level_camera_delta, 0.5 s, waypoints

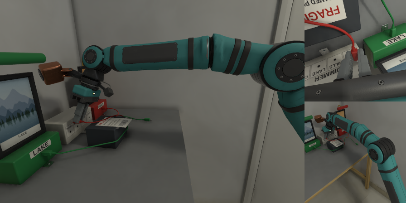R -272 212 515, -37 91 -20, -10 -26 -96, 12. Camera 308, -1 28 96, 100 2 0

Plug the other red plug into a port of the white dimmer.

R502537502500500500488
